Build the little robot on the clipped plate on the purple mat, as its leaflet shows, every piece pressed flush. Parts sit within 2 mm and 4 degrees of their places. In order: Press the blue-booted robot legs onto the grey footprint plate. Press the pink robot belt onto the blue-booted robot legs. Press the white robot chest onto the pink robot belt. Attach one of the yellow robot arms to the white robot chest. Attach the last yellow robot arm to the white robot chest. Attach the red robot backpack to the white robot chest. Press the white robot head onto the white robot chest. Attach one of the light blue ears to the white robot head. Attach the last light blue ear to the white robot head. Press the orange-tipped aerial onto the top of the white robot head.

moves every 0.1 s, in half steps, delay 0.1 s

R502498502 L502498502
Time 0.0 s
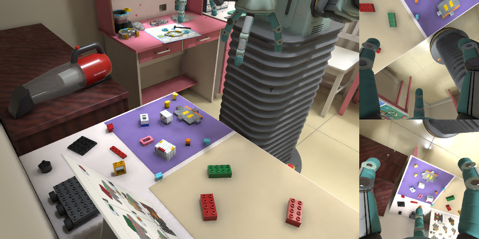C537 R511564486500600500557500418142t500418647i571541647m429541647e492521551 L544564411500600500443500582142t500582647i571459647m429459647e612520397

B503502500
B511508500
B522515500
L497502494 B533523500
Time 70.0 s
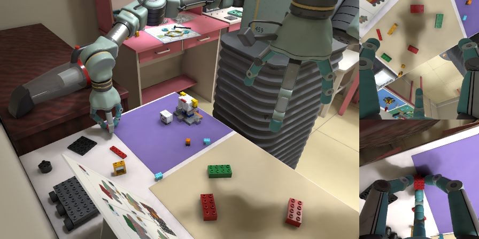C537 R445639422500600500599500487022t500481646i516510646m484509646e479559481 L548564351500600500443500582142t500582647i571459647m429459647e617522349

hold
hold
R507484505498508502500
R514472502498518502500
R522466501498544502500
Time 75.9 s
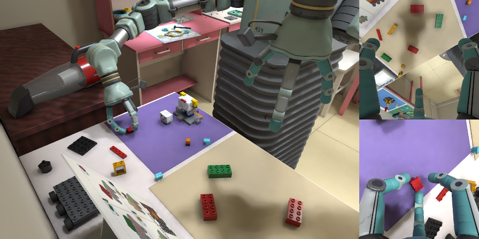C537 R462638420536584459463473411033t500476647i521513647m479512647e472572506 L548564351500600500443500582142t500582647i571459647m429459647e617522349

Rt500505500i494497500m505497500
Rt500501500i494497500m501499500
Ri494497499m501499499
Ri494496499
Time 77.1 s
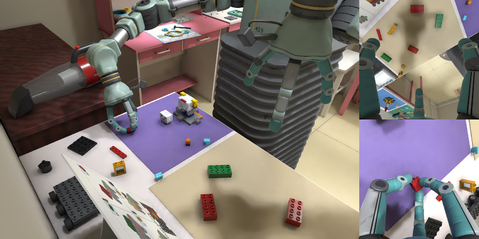C537 R462638420536584459463473411020t500478647i507504646m481512647e472572506 L548564351500600500443500582142t500582647i571459647m429459647e617522349

Rm505496498
hold
Rm504495498
Rm503495498
hold
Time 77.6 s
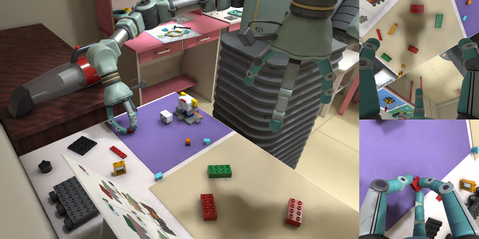C537 R462638420536584459463473411018t500478646i507504646m482512647e472572506 L548564351500600500443500582142t500582647i571459647m429459647e617522349

R507490505
R513474508
R528458515502488504500
R545448521505466511500
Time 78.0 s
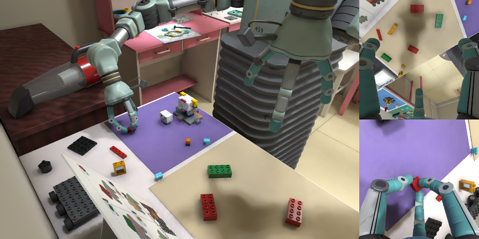C537 R463637420536584460463473411018t500478646i506503646m481512647e471571507 L548564351500600500443500582142t500582647i571459647m429459647e617522349

R555448521510444515500i500501500
R555454521512430517500
R553462518512424513500
R550466516511422509500
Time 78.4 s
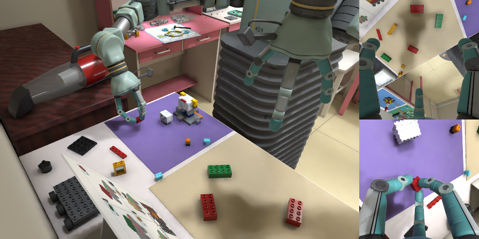C537 R471629424539588473490475404018t500478646i506504646m481512647e470563506 L548564351500600500443500582142t500582647i571459647m429459647e617522349

R548468516510422503500
R549470518510422499500i498499499
R551472518509422493500
R551472518509422489500
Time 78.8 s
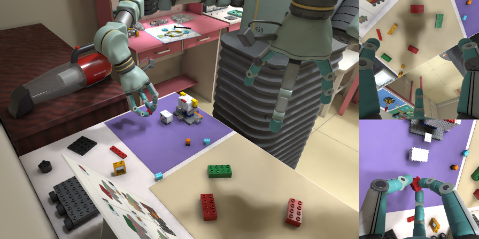C537 R480624428542591498536481409018t500478646i506504646m481512647e472555496 L548564351500600500443500582142t500582647i571459647m429459647e617522349

R553474518508424485500i500499500
R553476520507424479500
R555476519507426475500
R555478521506428469500
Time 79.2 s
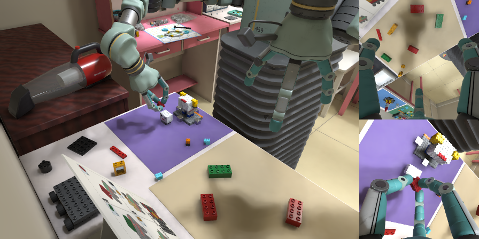C537 R488619431544586524572481433018t500478646i506503645m481512647e477550485 L548564351500600500443500582142t500582647i571459647m429459647e617522349

R561480522504438471500
R566484526503456477500
R562492524502474486500
R545500521i499501499
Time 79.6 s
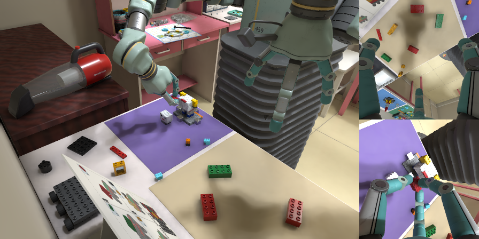C537 R499616435545578544588469464018t500478646i506503645m481512647e481547476 L548564351500600500443500582142t500582647i571459647m429459647e617522349

R526506513
R511506507
hold
hold
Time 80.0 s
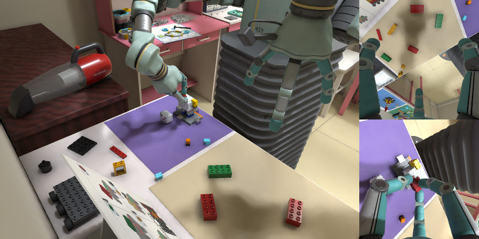C537 R504616438545576547589467468018t500478646i506504645m481512647e481548477 L548564351500600500443500582142t500582647i571459647m429459647e617522349

hold
R501500504500498498500
R501504504
R501506504
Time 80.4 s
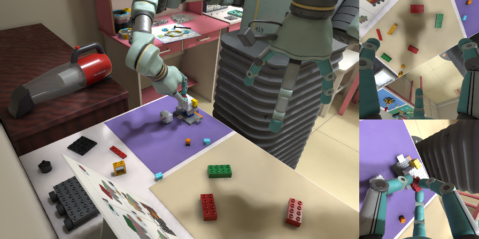C537 R504617438545576547589466468018t500478646i505504645m481512647e481548477 L548564351500600500443500582142t500582647i571459647m429459647e617522349

R501506504
R501506504
R501506504
hold
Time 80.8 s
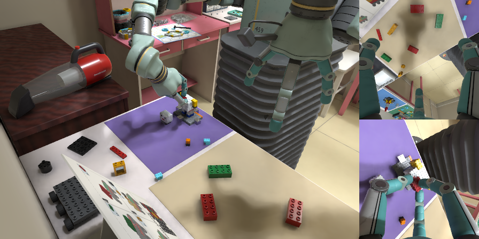C537 R504618438546576547589466469018t500478646i506504645m481512647e481549477 L548564351500600500443500582142t500582647i571459647m429459647e617522349

hold
hold
R502504504t500505499i498498499m506493497
R502510504t500507498i494496497m509491496
R502514504t500508497i493495496m510491495
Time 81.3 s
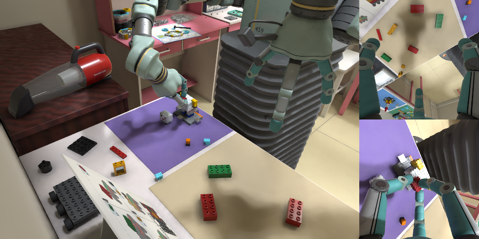C537 R504619438545576547589466469017t500479647i506504645m482512647e481550477 L548564351500600500443500582142t500582647i571459647m429459647e617522349

R501518504t500509496i492495495m510490494
R501520504t500510496i490494494m511489493
R502522504t500511496i489493493m512488493
R503524506m510488494
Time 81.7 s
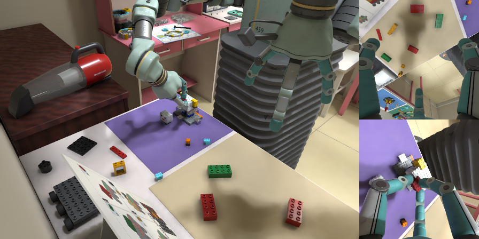C537 R504621438546575547588466468016t500479646i506504645m484512645e481551476 L548564351500600500443500582142t500582647i571459647m429459647e617522349

R503524506m511491495
Rt500511495
hold
hold
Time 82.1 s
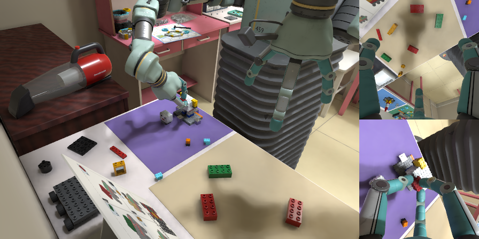C537 R504621437546575547588466467016t500479646i507505645m485513645e482552476 L548564351500600500443500582142t500582647i571459647m429459647e617522349

R503512506t500508497i490494495m507491497
R501500506t500507497i492495496m505492497
R501496504t500506498i493496497m504493498
R501492504t500505498i495496497m503494498
R502490504t500504499i496497498m503494499
R502488504i497497499m503495499
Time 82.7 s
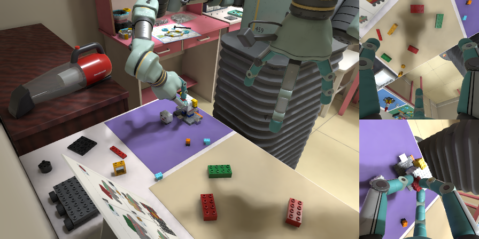C537 R504621438546575547589466468017t500479646i506505645m484513645e481551476 L548564351500600500443500582142t500582647i571459647m429459647e617522349

R502488504i498498499
Rt500504498i500499500
R500494502i500500499m504496498
hold
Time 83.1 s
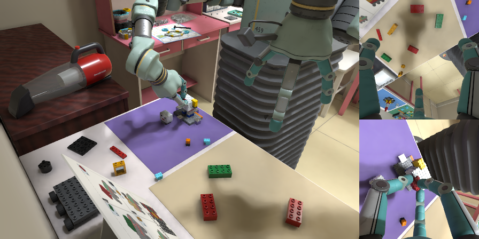C537 R504620438545576547589466469016t500478647i504502645m483513647e481550476 L548564351500600500443500582142t500582647i571459647m429459647e617522349

Rm504497498
Rt500503499i500500501
Ri500500501m502497499
Rt500501500i499500500m500499500
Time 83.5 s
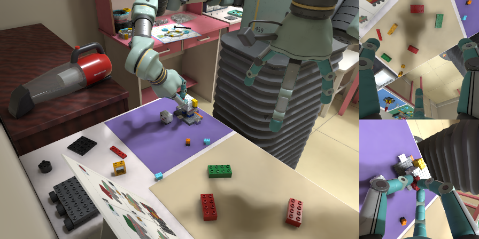C537 R504619438546576547589466469015t500479646i504502644m484513646e481550476 L548564351500600500443500582142t500582647i571459647m429459647e617522349

Rt500499500i500500499m498501500
R502498504t500498500i502501499m497501500
Rt500496500i504502500m496502501
Rt500496500i505503501m495502501
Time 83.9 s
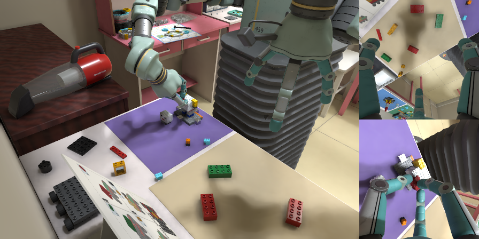C537 R504619438545576547589466469018t500477647i504503644m483514646e481550476 L548564351500600500443500582142t500582647i571459647m429459647e617522349

Rt500495500i515508502m495501501
Rt500499500i515508502m497499500
Ri512507502
hold
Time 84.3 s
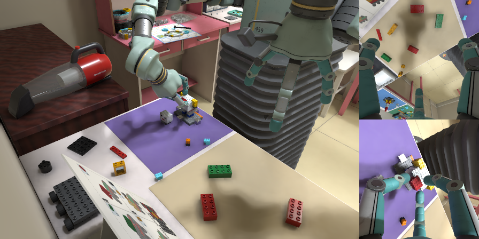C537 R504619438545576547589466469034t500473647i519511646m478514647e481550476 L548564351500600500443500582142t500582647i571459647m429459647e617522349

R498496502t500498500i505503501m497501500
R490484501m497501500
R476470501496498502500i503502500
R454458518479490513500
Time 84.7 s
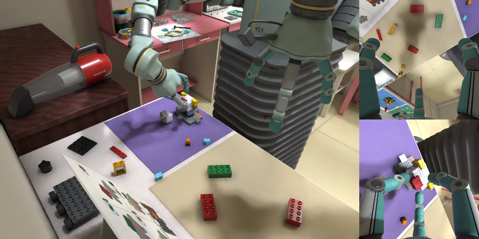C537 R503618437546576547589466469040t500472647i524513647m476515647e481550476 L548564351500600500443500582142t500582647i571459647m429459647e617522349

R436458538459480523500i501501500
R432478551444470533500
R443502542438466538500
R472530506439464542500
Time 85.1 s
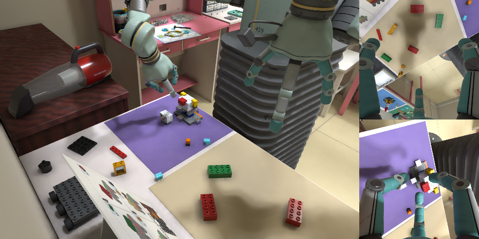C537 R491614443526593528597476491042t500471647i525514647m475515647e474540495 L548564352500600500443500582142t500582647i571459647m429459647e617522349

R502546467443464544500
R523554445456470534500
R527552444473480524500
R521544461487490512500
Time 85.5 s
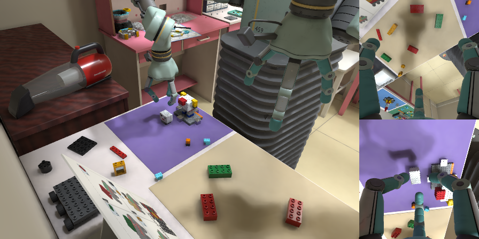C537 R491622437504600504599496513042t500471647i525514647m475515647e472542500 L548564351500600500443500582142t500582647i571459647m429459647e617522349

R512532480
R505518495
hold
hold
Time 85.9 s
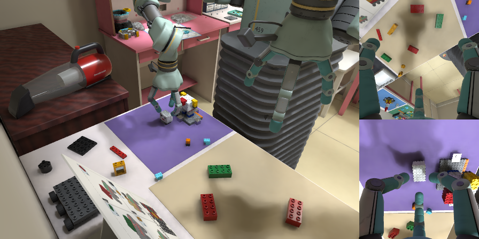C537 R493628432500600501599500515042t500471647i525514647m475515647e472547496 L548564351500600500443500582142t500582647i571459647m429459647e617522349

R500498502
hold
R500500502
R501506504498500500500
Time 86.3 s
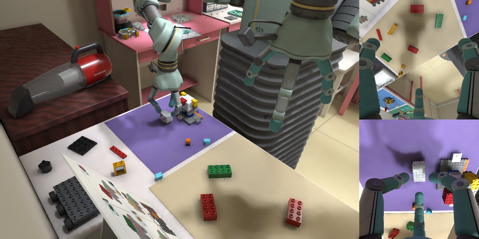C537 R493628432500600501599500515042t500471647i525514647m475515647e472547496 L548564351500600500443500582142t500582647i571459647m429459647e617522349

R501516504
R501524504
R500528502
R500526502
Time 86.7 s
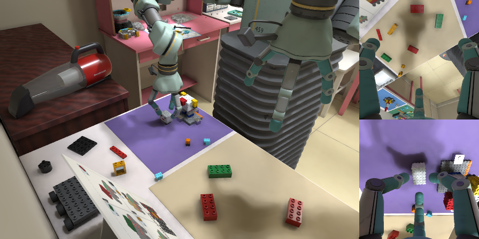C537 R493631432500600500599500515042t500471647i525514647m475515647e472549496 L548564351500600500443500582142t500582647i571459647m429459647e617522349

R500522502
R500514502
R500508502
hold
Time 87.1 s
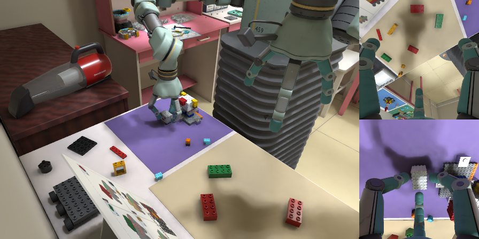C537 R493635432500600500599500515042t500471647i525514647m475515647e472552496 L548564351500600500443500582142t500582647i571459647m429459647e617522349

hold
hold
Rt500509500i493496500m507495500
Rt500512500i490494500m510494500
Rt500509500i492495500m508495500
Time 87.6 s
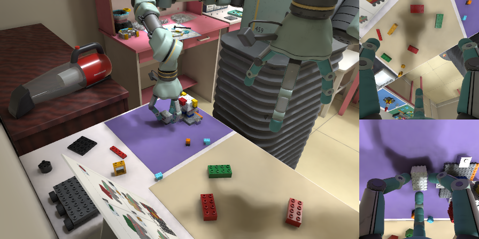C537 R493635432500600500599500515030t500478647i520512647m480512647e472552496 L548564351500600500443500582142t500582647i571459647m429459647e617522349

Rt500505498i493495497m507496497
Rt500510494i485489491m512493492
Rt500517490i478485485m518490487
Ri480485487m515491491
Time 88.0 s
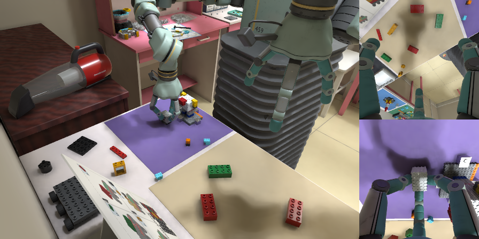C537 R493635432500600500599500515022t500479646i517512646m487507644e472552496 L548564351500600500443500582142t500582647i571459647m429459647e617522349

Rt500514493i485487490m510495495
Rt500511495i489487492m505499498
Ri489486492m505502499
hold
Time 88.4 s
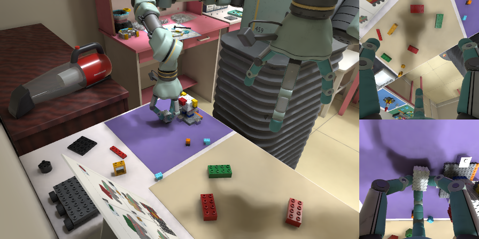C537 R493635432500600500599500515020t500480645i517513646m488506643e472552496 L548564351500600500443500582142t500582647i571459647m429459647e617522349

Ri488485492
hold
hold
R500498502i488484491
hold
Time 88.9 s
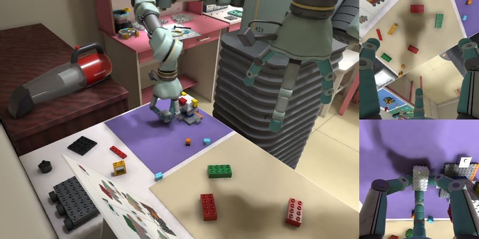C537 R493635432500600500599500515020t500480646i518512646m488507643e472552496 L548564351500600500443500582142t500582647i571459647m429459647e617522349

hold
R499478504
R497458508500496500500
R494436519498472500500i488484491m503500499
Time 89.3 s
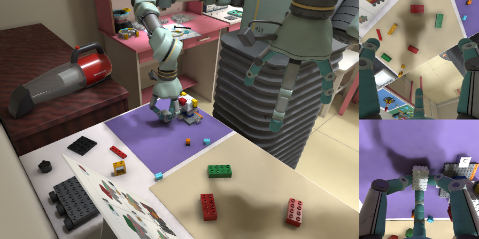C537 R493634432500600500599500515020t500480646i518512646m489507643e472552496 L548564351500600500443500582142t500582647i571459647m429459647e617522349

R493428527498444498500
R492436531498420498500
R492448529498408498500
R493460527496404501500t500513494i487483490m503499499
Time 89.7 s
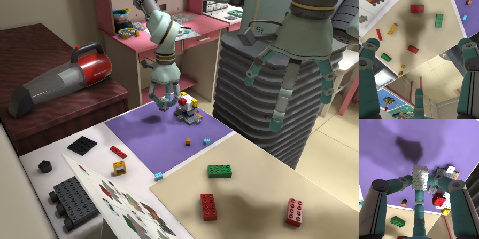C537 R491623436501600499588500547021t500480646i518511646m489507643e471543501 L548564351500600500443500582142t500582647i571459647m429459647e617522349

R493464527496402501500t500514493i484481488m505498498
R496466529496404501500t500516492i482480486m507496497
R496466529496404501500t500517491i481480485m508496496
R498466531496404501500i482480486m507497497
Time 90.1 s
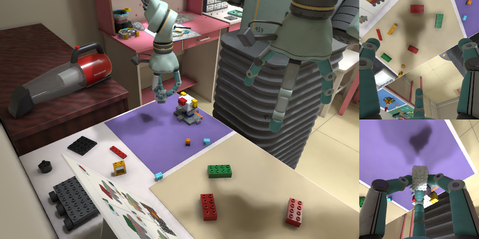C537 R490616441502600497541502591020t500480646i518511646m490506643e471536508 L548564351500600500443500582142t500582647i571459647m429459647e617522349

R498466531496402502500t500516492
R500468532496402502500
R502468530494402503500
R506468530494402503500m506498497
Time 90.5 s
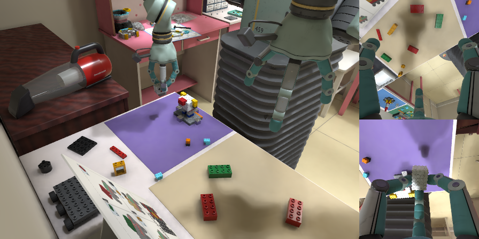C537 R489611445503600496491504599020t500480645i518511646m490506643e471532512 L548564351500600500443500582142t500582647i571459647m429459647e617522349

R510468529494404503500
R518470528494404503500e507472523
R525474523494404503500i482480486m505498498
R532478514495402505500
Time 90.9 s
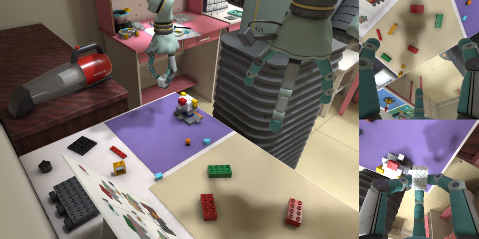C537 R491606450504600494438507578020t500480645i518511646m490506643e472527518 L548564351500600500443500582142t500582647i571459647m429459647e617522349

R537484505493402505500
R540492499493402505500
R541500493493404505500i482479485m504498498
R543508487493404505500
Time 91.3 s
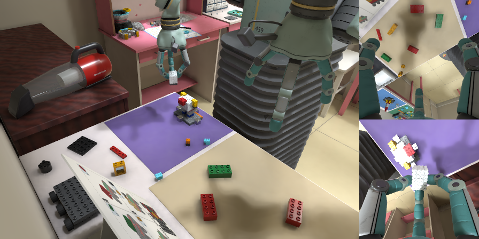C537 R498604451505600493403507522020t500480645i518511646m489506643e473524518 L548564351500600500443500582142t500582647i571459647m429459647e617522349

R544516482493408505500
R548530478495430505500
R547544476496454502500t501517491m503499498
R536544481
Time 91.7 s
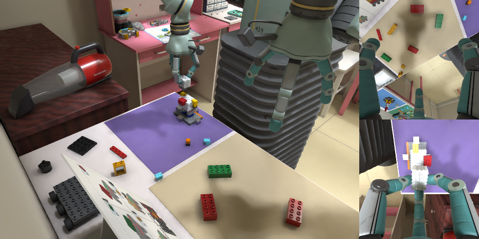C537 R505608447506599492402504479020t500480646i518511645m489506643e473524513 L548564351500600500443500582142t500582647i571459647m429459647e617522349

R521536489498492500500
R508518497
R502508502t501517491m503499499
hold
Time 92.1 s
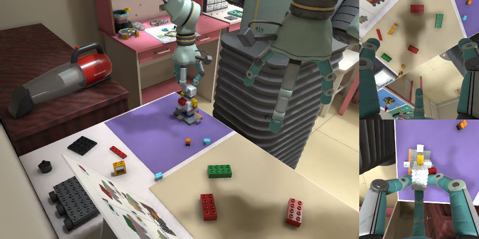C537 R509614445506599491404504473020t500480645i518511645m489506643e473528507 L548564351500600500443500582142t500582647i571459647m429459647e617522349

hold
hold
R500500502500502502500
R499502504502504502500t501517492m502499500
R499504504
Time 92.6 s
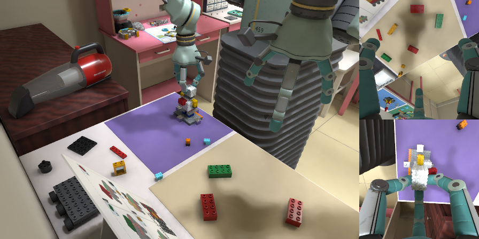C537 R509614445506599491404503474020t500480645i518511645m489506643e473529506 L548564351500600500443500582142t500582647i571459647m429459647e617522349

R499506504e503498492
R500508502e501500494
R500508502e501500494
Re499508496
